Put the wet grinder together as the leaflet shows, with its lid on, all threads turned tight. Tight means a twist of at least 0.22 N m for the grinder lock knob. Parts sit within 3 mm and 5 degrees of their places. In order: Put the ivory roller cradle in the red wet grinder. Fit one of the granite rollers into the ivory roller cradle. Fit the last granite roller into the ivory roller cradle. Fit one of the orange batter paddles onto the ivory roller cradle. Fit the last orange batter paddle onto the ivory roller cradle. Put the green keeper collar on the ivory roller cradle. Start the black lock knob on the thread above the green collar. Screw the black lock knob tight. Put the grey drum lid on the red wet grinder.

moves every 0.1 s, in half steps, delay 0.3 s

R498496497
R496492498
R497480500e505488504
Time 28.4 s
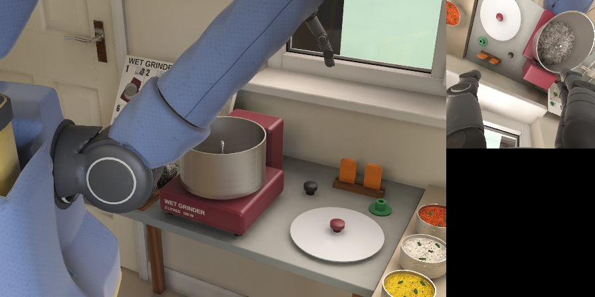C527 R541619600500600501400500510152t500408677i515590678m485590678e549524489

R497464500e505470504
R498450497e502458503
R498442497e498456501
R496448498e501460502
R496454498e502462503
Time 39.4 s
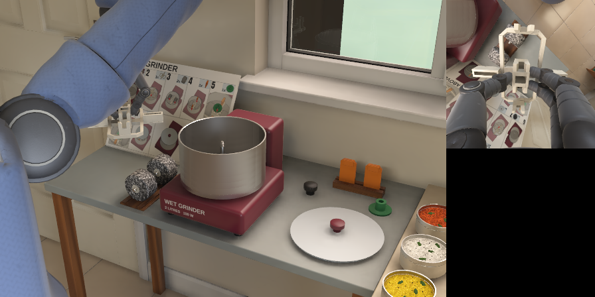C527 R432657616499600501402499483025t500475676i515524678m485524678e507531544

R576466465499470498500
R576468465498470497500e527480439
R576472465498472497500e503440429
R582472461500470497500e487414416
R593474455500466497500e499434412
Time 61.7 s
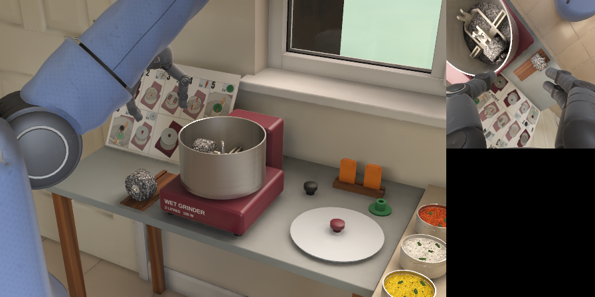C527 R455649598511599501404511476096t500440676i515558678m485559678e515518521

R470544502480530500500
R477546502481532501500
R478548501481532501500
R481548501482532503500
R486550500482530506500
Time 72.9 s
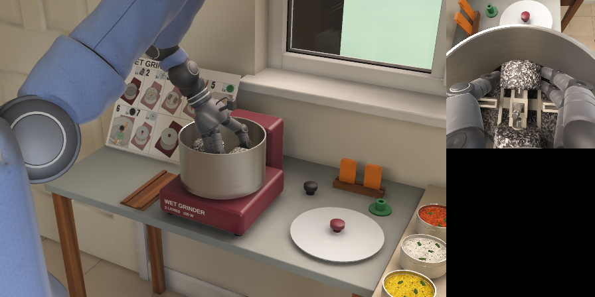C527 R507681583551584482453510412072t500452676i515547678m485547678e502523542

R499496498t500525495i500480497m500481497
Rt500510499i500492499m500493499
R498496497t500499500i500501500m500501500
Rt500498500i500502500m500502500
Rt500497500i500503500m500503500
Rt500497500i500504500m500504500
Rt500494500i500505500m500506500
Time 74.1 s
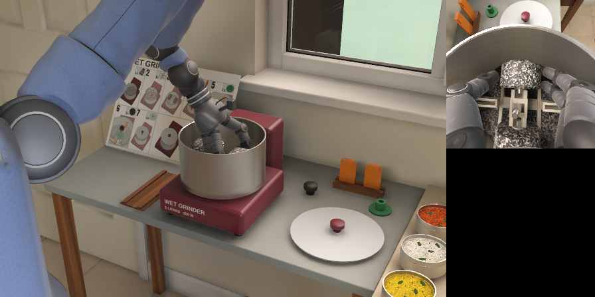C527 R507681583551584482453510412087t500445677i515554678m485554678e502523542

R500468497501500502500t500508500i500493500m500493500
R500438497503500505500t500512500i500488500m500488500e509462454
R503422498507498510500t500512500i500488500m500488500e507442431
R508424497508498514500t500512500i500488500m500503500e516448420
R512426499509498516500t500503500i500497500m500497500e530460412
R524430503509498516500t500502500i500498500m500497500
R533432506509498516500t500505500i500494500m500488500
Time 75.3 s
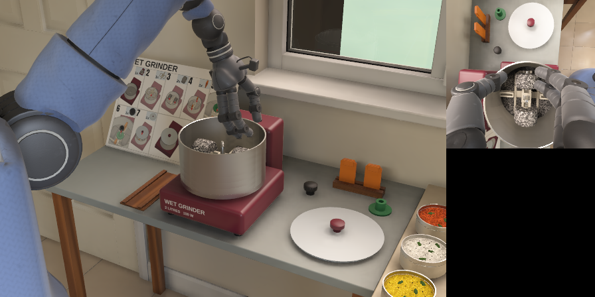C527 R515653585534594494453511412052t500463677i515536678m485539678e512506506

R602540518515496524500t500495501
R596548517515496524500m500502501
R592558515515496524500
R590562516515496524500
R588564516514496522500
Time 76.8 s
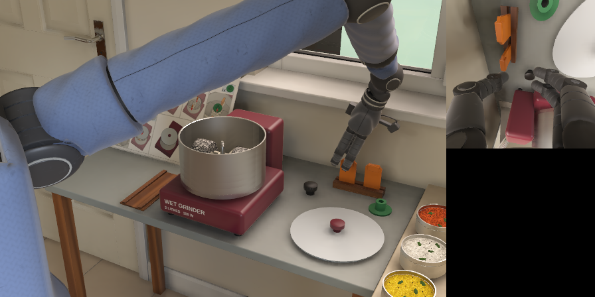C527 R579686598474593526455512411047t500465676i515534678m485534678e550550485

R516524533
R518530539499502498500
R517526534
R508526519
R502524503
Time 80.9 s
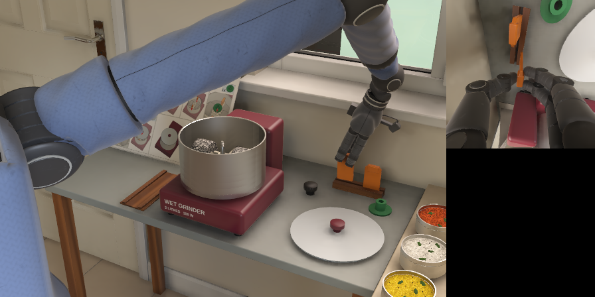C527 R579687600474594524461512409007t500484676i515515677m485513678e550552490

R442434440497468502500e469440488
R438432441497468502500
R434430446497468502500
R431428451497468502500
R430428457495468503500
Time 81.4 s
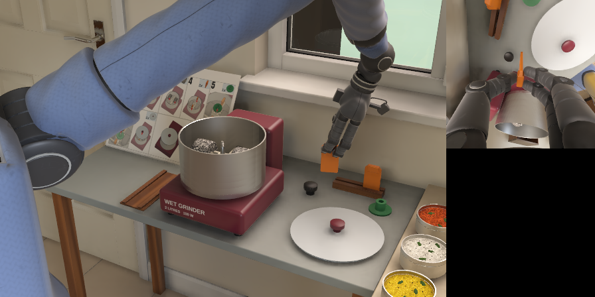C527 R565670583469594514489511401007t500484676i515515677m485513678e542533480

R427428464495468503500
R423430469497468502500
R421432473497468502500
R418432478496468501500
R412434484496468501500e454458508
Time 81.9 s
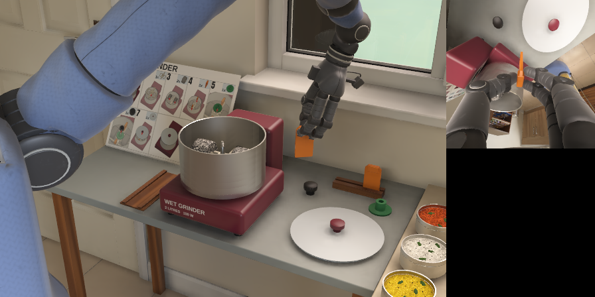C527 R546651571466594502518508402007t500484676i515514677m485513678e529512476

R410438488497468502500e485484493
R408446495498468501500e509506491
R405452502498468501500e520518500
R398468509497468502500e532532517
R396484516496468501500e544548537
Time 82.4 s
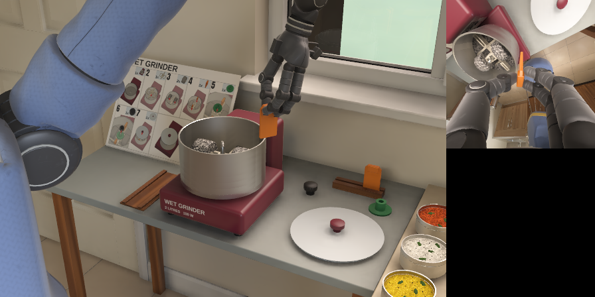C527 R523635566468594490546506411007t500484676i515515677m485513678e515498474

R403516523496470501500e559572558
R413544526497470500500e553574578
R434572521497468500500e529556588
R453586514498468501500e510540589
R470592507498472501500e504538581
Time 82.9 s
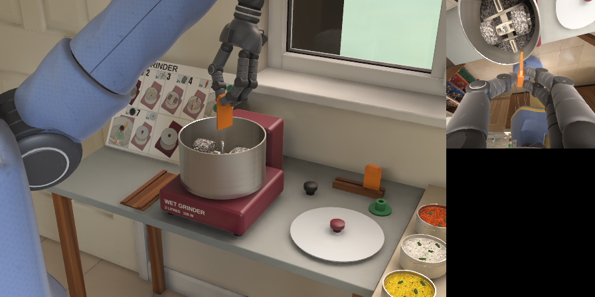C527 R497632570474594479569504428007t500484676i515514677m485513678e524508478

R484584504500476500500e503536569
R493572500502480499500e504534556
R496554498502486499500
R498528497502492499500
hold
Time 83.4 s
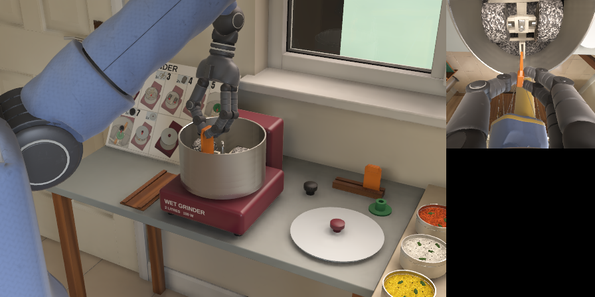C527 R488656574481594471586502449007t500484676i515514677m485513678e527519499

hold
hold
hold
R500502497
R500506497500498500500
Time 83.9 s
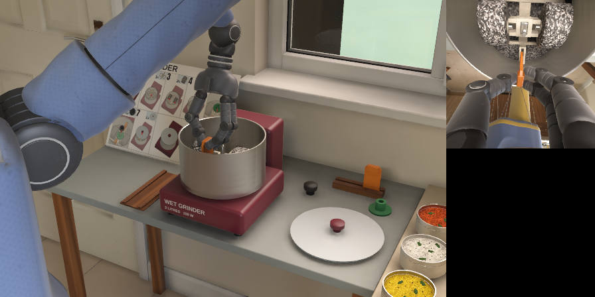C527 R488661574483594471588502453007t500484676i515514677m485513678e528522504

R499508496
R499508496502498499500
R499508496502496499500
R499508496
R499508498
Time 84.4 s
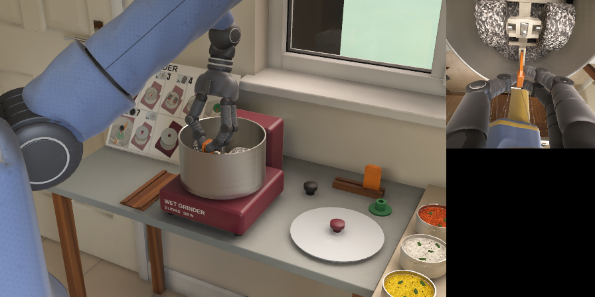C527 R488663574483594471589501454007t500484676i515514677m485513678e528523505

R500508497
R499496498
R498494497
hold
hold
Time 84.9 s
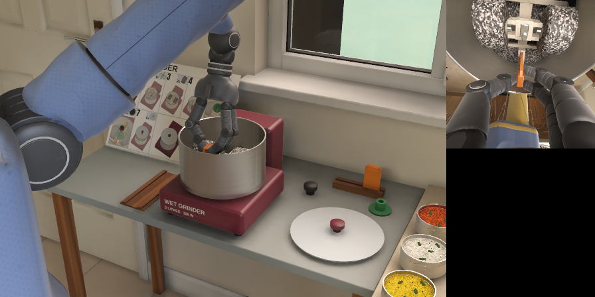C527 R488666573484594471590501456007t500484676i515515677m485513678e528524506

R500496497
hold
hold
R499500498
R497504500500502500500
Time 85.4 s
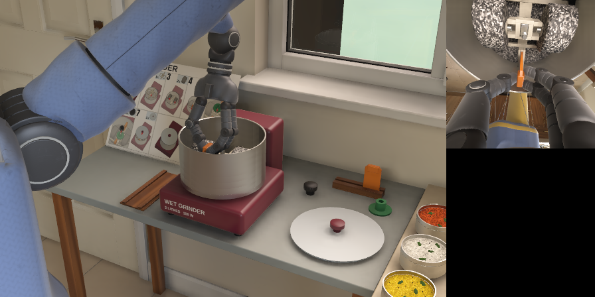C527 R488666573484594471590501456007t500484676i515514677m485513678e528524506

R496508498500504500500
R496508498500504500500
R498508497
R498508497500502500500
R498508497t500513495m500487495
R499508498500502500500
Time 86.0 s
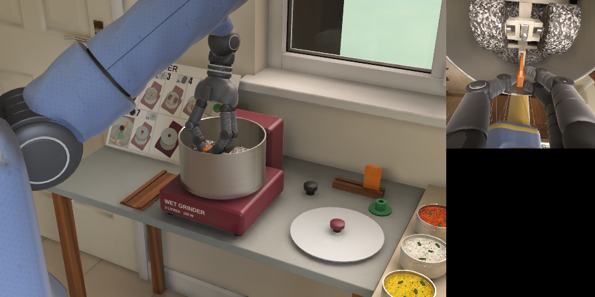C527 R488667574484594471589501454007t500484676i515514677m485513678e529525507

R499508498
R499508498500502500500
hold
R499496498
hold
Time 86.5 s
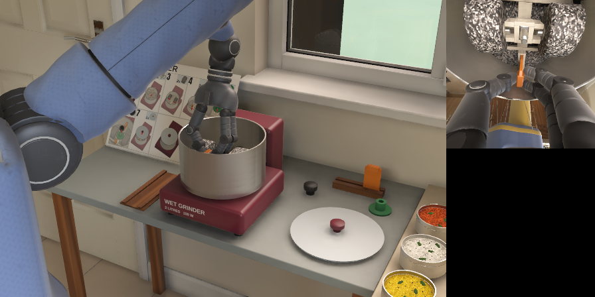C527 R488670574483594471588501452007t500484676i515514677m485513678e530527508

hold
hold
hold
hold
Rt500509497i500493498m500492497
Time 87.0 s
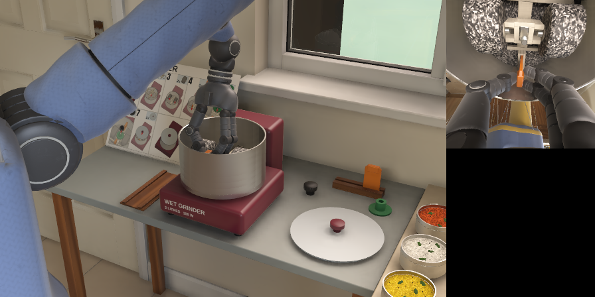C527 R488671574483594471588501452007t500483676i515514677m485513678e530528508

Rt500502499i500498499m500498499
Rt500499500i500501500m500501500
Rt500498500i500502500m500502500
Rt500497500i500503500m500503500
Rt500497500i500504500m500504500
Ri500503500m500503500
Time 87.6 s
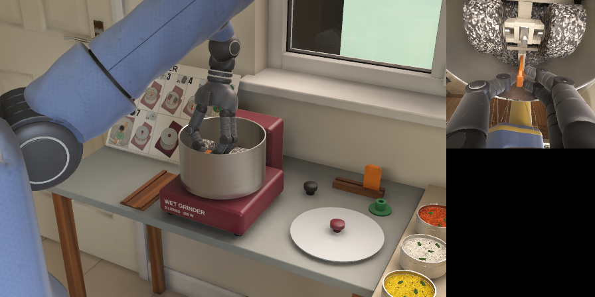C527 R488671574483594471588501452010t500482677i515515678m485515678e530528508

Ri500502500m500504500
Rt500499500i500502500
hold
hold
hold
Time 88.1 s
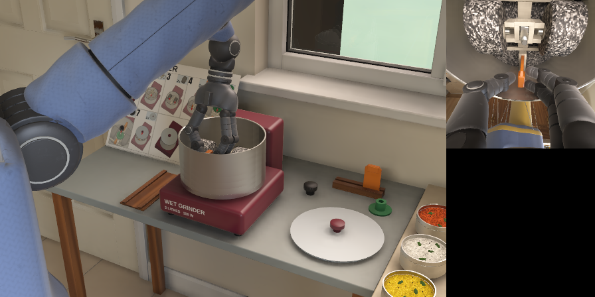C527 R488671574483594471588501452018t500478677i515519678m485519678e530528508

R500470497500502500500
R505444497501506502500t500496500i500504500m500504500
R522426496503518500500t500487500i500513500m500513500
R544428496501530502500t500487500i500513500m500513500
R569446497501536502500
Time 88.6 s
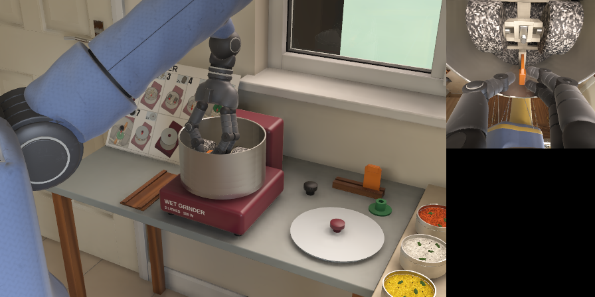C527 R488667574482594471587501451020t500478677i515521678m485521678e530526507

R588470499501538502500
R596488500501536502500
R596500500501536502500
R595508498503536500500
R593514500503536500500
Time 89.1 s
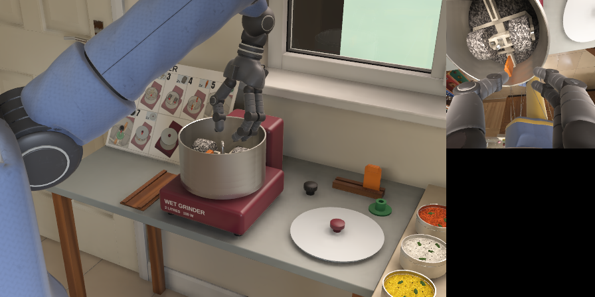C527 R505654574473594479569504428047t500464677i515534678m485534678e532521490

R592518501503536500500
R592520501503536498500
R590524502503536498500
R588526503503536498500
R590528505503536498500e530550486
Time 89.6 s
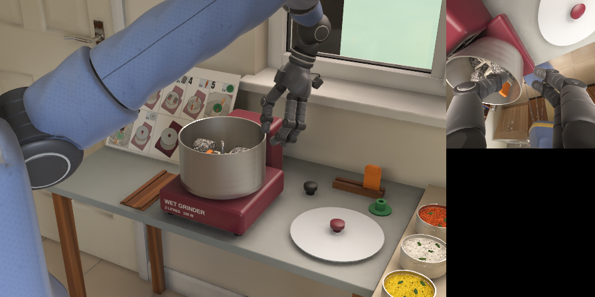C527 R531658575466594491540506409047t500464677i515534678m485534678e539528479

R589530508503536498500e531554488
R586532507503536498500
R585532508503536498500
R584534511503536498500
R582536515503536498500
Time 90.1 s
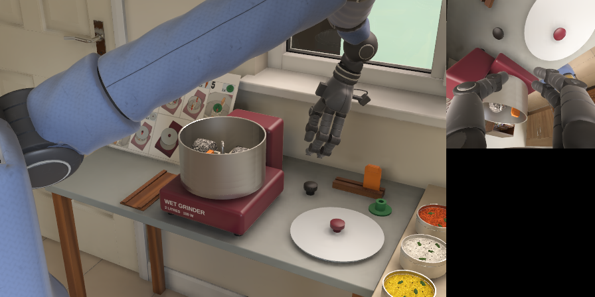C527 R556666577465594505507508401047t500464677i515534678m485534678e547539473

R582538518503536498500
R580540522503536498500
R573540526504534495500e522564514
R564538531504532495500
R547532531502528496500
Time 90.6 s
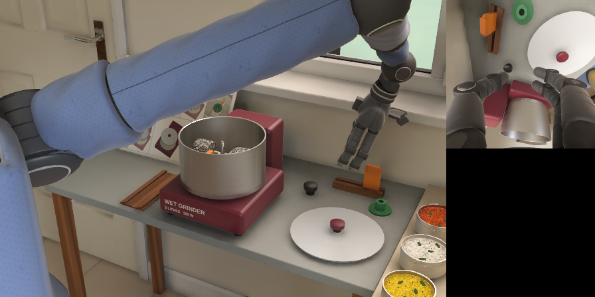C527 R579677581469593518474510404047t500464677i515534678m485534678e553551471

R530524528503522498500
R513510518
R502500506500504497500
hold
hold
